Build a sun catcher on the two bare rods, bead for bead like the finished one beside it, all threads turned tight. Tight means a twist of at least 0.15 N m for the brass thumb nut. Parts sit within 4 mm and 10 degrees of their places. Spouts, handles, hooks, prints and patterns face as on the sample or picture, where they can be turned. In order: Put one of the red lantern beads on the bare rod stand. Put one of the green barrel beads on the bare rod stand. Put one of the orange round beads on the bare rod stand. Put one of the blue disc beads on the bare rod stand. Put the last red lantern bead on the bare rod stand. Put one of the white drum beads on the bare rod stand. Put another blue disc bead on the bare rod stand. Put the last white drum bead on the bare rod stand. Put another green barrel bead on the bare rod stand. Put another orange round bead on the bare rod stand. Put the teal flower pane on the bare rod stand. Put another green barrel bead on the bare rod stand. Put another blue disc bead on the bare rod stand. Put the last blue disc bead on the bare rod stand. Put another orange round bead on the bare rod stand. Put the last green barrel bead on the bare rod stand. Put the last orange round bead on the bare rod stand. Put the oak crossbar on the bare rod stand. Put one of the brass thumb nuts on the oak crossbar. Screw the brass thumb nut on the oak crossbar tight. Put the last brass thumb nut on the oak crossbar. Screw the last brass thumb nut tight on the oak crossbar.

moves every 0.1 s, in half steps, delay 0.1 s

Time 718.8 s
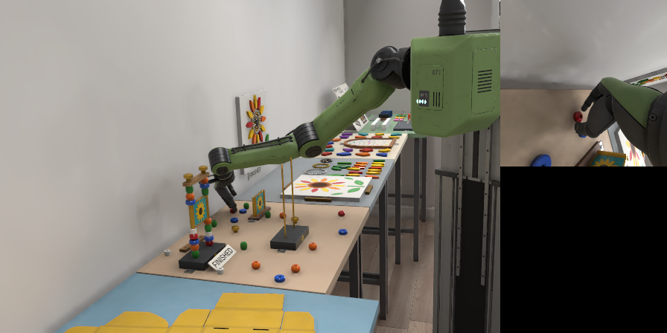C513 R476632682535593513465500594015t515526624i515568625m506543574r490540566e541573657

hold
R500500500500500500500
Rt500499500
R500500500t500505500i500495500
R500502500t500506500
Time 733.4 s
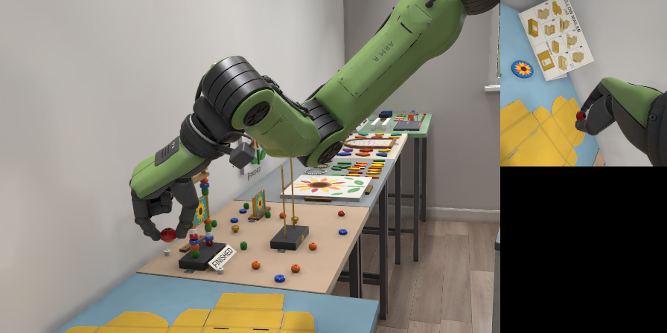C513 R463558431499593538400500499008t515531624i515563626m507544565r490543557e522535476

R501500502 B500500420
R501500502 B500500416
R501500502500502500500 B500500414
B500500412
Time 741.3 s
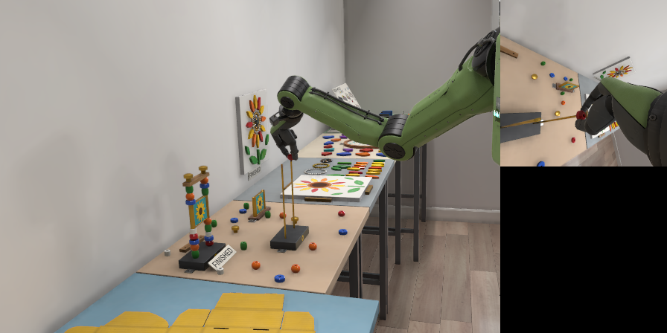C513 R523576619531594518452499588008t516531624i515564626m507545564r490543557e585557565

R503502501494526515500
R503500501495530516500
R503500501494534517500
R504500503495536519500
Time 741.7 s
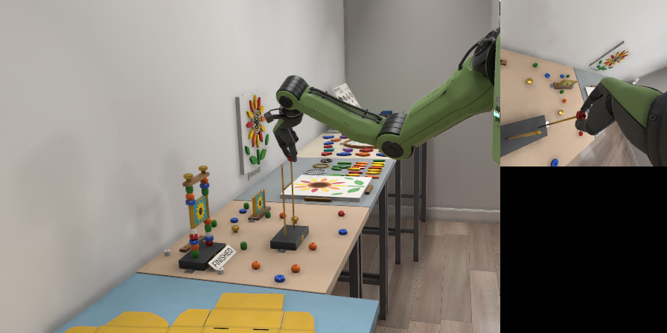C513 R523577619523597509471498596008t516531624i515564626m507545564r490543557e584556565

R503502501496534518500
R504502500499534519500
R504502500499534519500
R504502500500534521500
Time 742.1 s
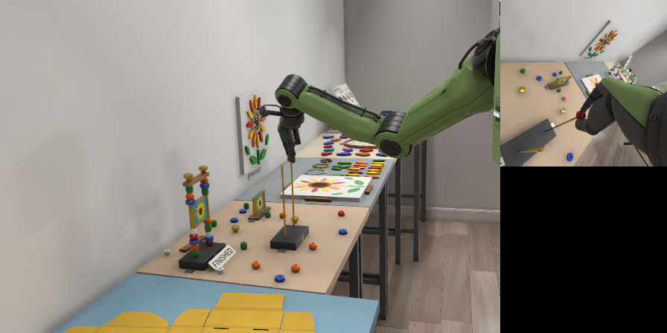C513 R523577618510599502495499600008t516531624i515564626m507545564r490543557e584556566

R504502500502534520500
R504504500503534521500
R504504500505534520500
R503504498506532522500t500508498i501490498
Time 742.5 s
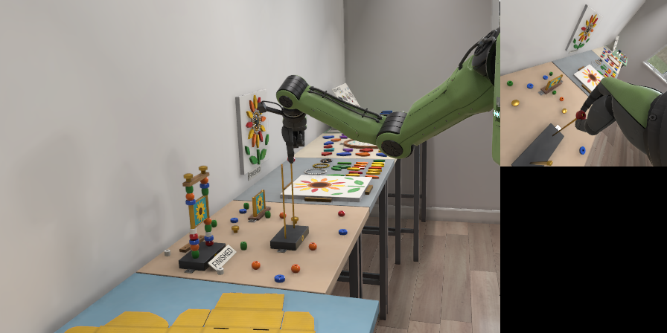C513 R524577618496600502520498598008t516531624i515564626m507545564r490543557e585557566

R505504497508530523500t500507498i501492498
R505506497509530525500
R505506497512528525500
R503504498513524527500m500499501
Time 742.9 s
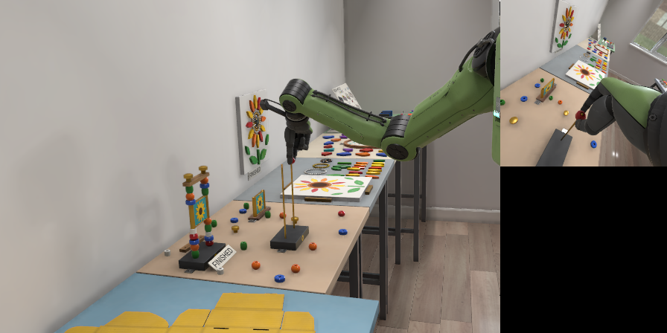C513 R524578618480598511541498591008t516531624i515563626m507545564r490543557e589559566

R504504495515522531500
R504506495518516531500
R504508495520510532500
R505508497521504534500
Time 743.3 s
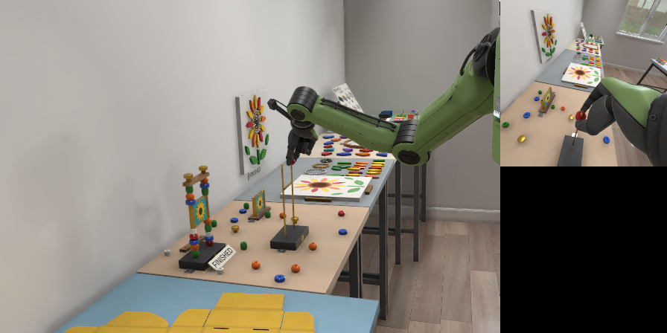C513 R524579618463589525553498585008t515531624i515563626m507544565r490543557e598563567

R505508497520498532500
R505508497518494529500
R503510498514490524500
R502516499510488517500t501508498
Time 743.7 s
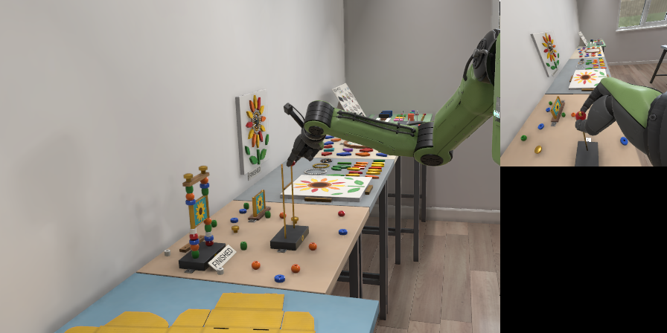C513 R525580618444575535552499585008t515531624i515563626m507544565r490543557e611563569

R502540499506484510500
R500570500501478506500
R502594503499470503500
R502602503500466500500t501509498i501492498m500501499
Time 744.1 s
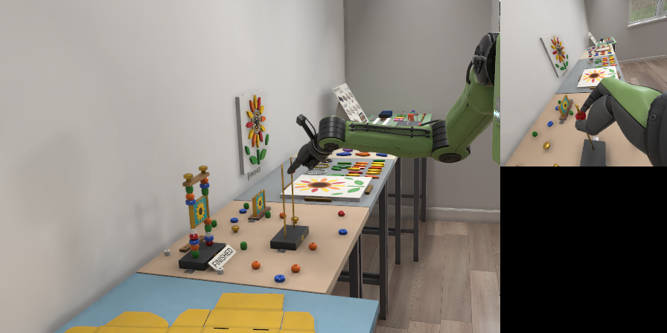C513 R524590618434569530541499591008t515531624i515563626m507544565r490543557e620563569

R502602503499464498500
R502600503500464500500t501510498i501491498
R502598503500466500500t501511497i501489497m500500499r500500499
R502594503500470500500t502512496i502487496
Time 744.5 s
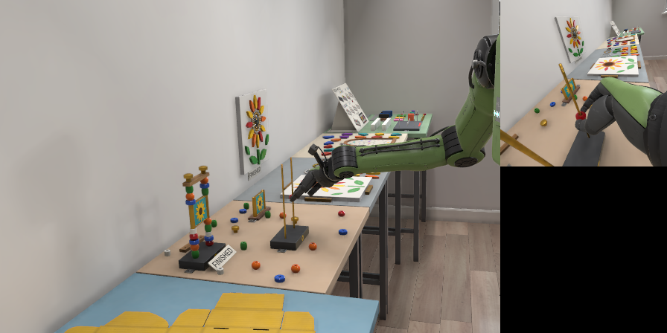C513 R525613619429570510513499599008t516531624i515563626m507545564r490543557e625567566

R501582502500478500500t501514496i502486496m500500499
R500560500500486500500t501515495i502485495
R498536501500492500500r500501499
R500516500t501513496i502487496
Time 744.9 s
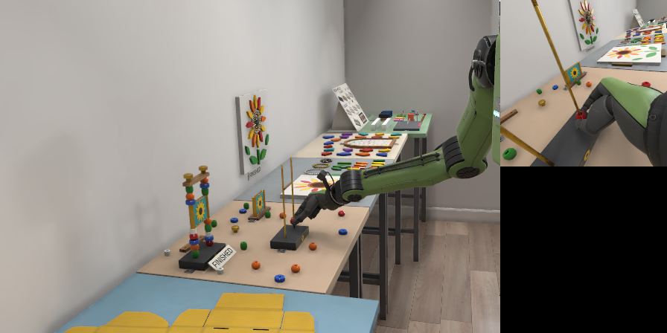C513 R525626618428569502502499600007t516532624i515563626m507545563r490543556e622572561

Rt500511497i502489497
Rt500507498i501493498
Ri501492498r500499501
R500500500t500504499i501496499
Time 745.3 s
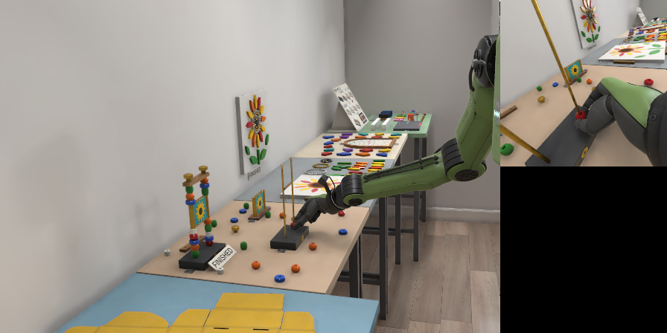C513 R525627619428569502501499600008t516531624i515564626m507545563r490543556e622572561

R500498500t500501500i500499500r500501500
R503490496501502497500t500499500i500501500r500501499
R508478493500506496500t500498500i499502500
R515470478501508490500t500496500i500503500
R523470455502508483500t500492500i500508499m500500502r500499503
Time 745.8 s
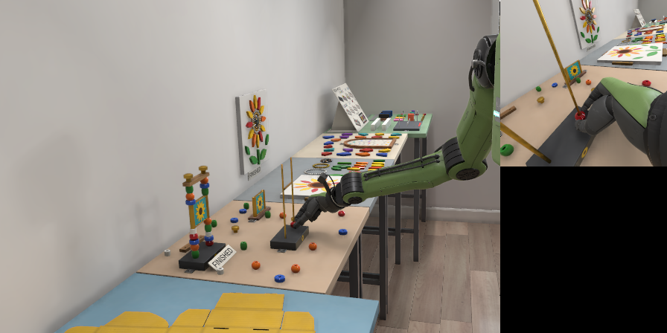C513 R527624617431572504505499600012t516529624i515566626m507545563r490544555e625571563

R517476428503502477500t499491500i500509499m500499505r500497506
R502482409504496475500m500500506r500497506
R483486400501488474500i500502500m499500506r500498506
R469488396501484477500m499500506r500499505
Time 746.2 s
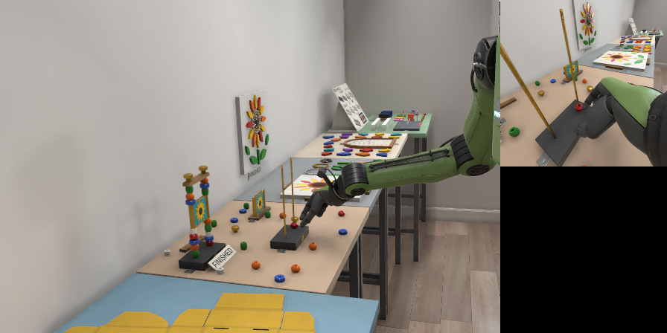C513 R529620603442581505504496600024t515521624i515575625m507544569r490541562e627572560

R457488400500480479500t500499500
R445488407498478480500m500500502
R428490426496478481500m500500501
R409490453498478480500
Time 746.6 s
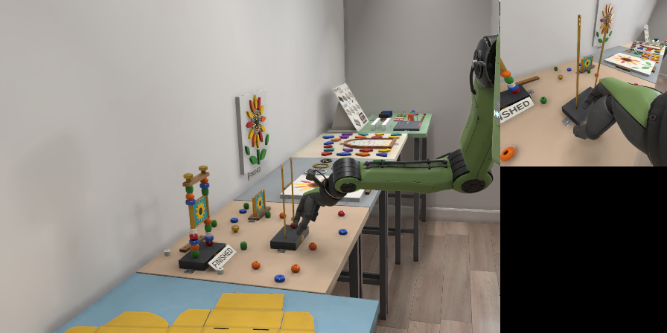C513 R520617583455589498490497599025t515520624i515575625m506544573r490540566e617581550

R397492484499478482500
R395494513499482482500
R407498539499490487500
R425502563499498494500
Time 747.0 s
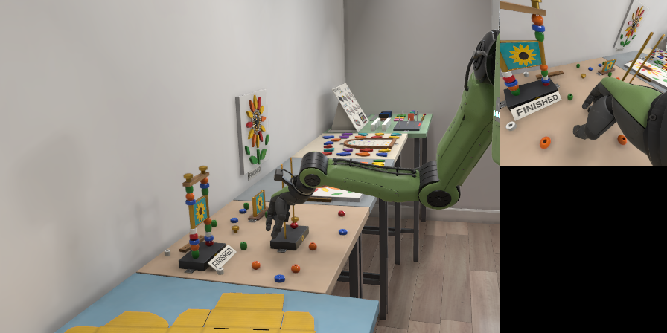C513 R500616581467594492476501597025t515519624i515575625m506544574r490540566e592581544

R451512576500506500500
R474522576500510509500
R492528559501510511500
R502532536500504509500
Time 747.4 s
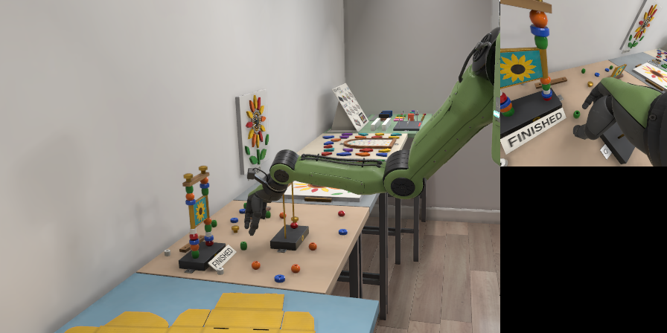C513 R490620595466594492480501598025t515519624i515575625m506544574r490540566e581574546

R504524516
R504514507501500502500
hold
R504500503
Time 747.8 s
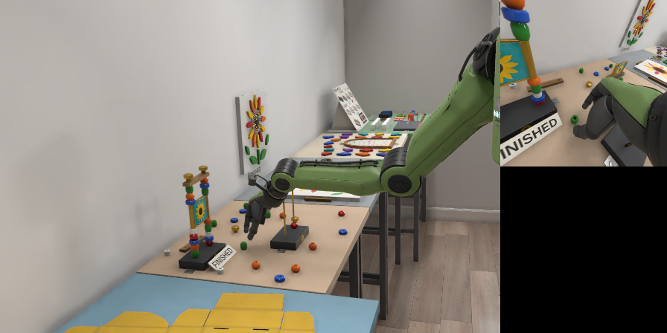C513 R490624598463593493480500598025t515519624i515575625m506544574r490540566e581574546

hold
R497504502500498500500t500505500i500495500
R485512502500496500500
R479522503500494500500i500495500
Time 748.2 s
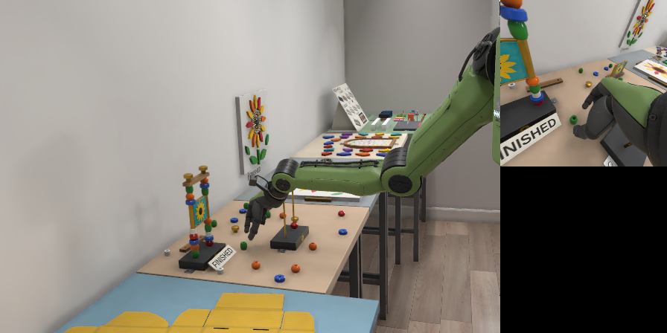C513 R489625598463593492479500598020t515523624i515571626m506544574r490540566e580573546

R483532503500492500500t500504500i500495500
R491534500i500495500
R497530502500496500500t500504500i500494500
R498518501t500504500i500494500
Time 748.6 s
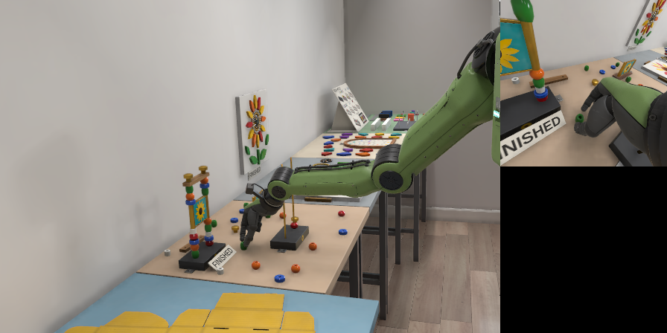C513 R487631599464593491475500597013t515527624i515566626m506544574r490540566e575571545

R500508500t500504500i500494500
Rt499504500i500494500
Rt499499500i500497500
Rt500505499i501494498
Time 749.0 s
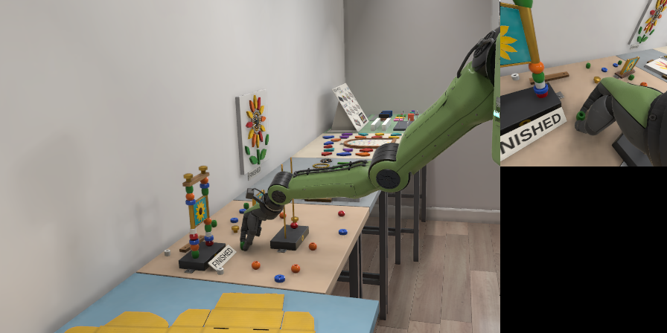C513 R487632599464593490475500597008t515529625i515561626m506544574r490540566e574571545

Rt502511497i502489496m500500497r500500497
Rt502516495i502487495
Rm500500497r500500497
Rt501515495i502487495m500500497r500500497
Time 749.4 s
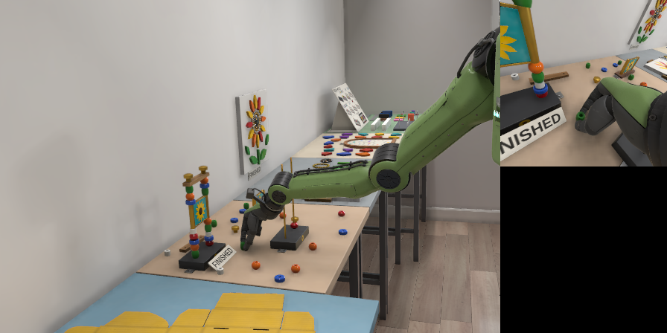C513 R487632599464593490475500597006t515530624i516559625m506544571r490540563e574571545

R500492500t501514496i502486495m500500497
R500478500500502500500m500500497r500500497
R502454499500504500500
R506430499500508496500m500500497r500501497
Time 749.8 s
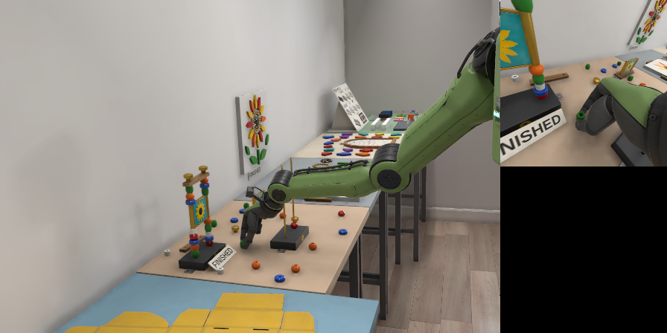C513 R487630599464593491476500597006t515531624i516559625m506544568r490540560e576572546

R508412498499510489500
R511402496496512484500
R513396495493514483500m500500497r500501499
R518390499494518485500
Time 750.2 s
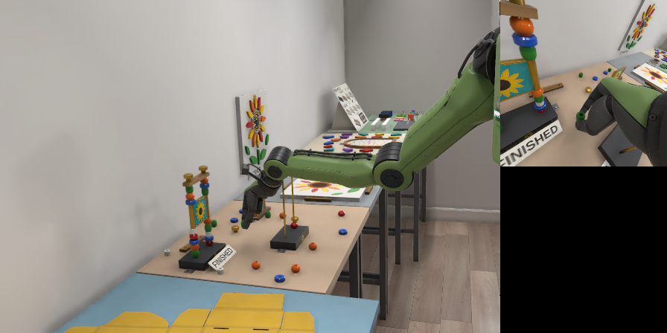C513 R490609598472596492485504599006t515531624i516559625m506544565r490541557e576569549

R524388502494520490500
R533388506498522497500t502514496m500501499r500501499
R545394507501524502500
R555398504503528505500
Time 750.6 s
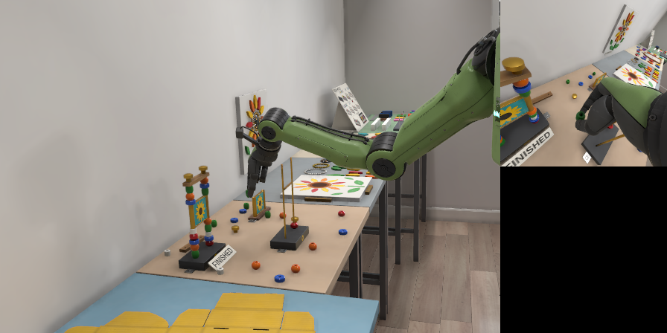C513 R496586599473596494500506600007t515531624i516559625m506545563r490542556e576564554

R565408502504530507500
R572418498508532509500
R573440495509532511500
R566464495508530509500
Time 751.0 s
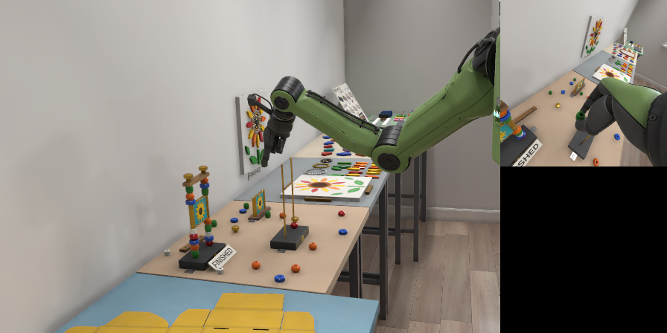C513 R508571600468595504519502598007t516531624i516559625m506545563r490543556e583563560

R549492498506522506500
R525516500
R509524500501504502500
hold
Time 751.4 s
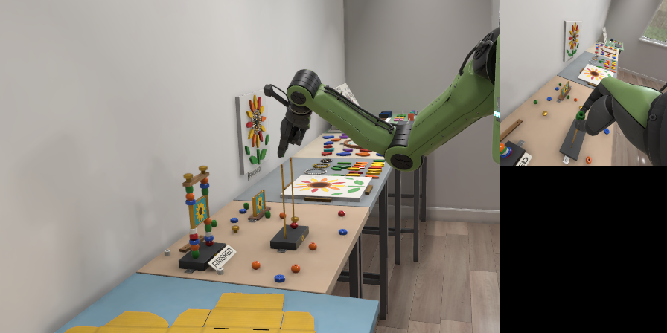C513 R517570599465593512531500595007t516531624i516559625m506545563r490543556e589564562

hold
hold
R499504498499498498500
R496510497500496496500
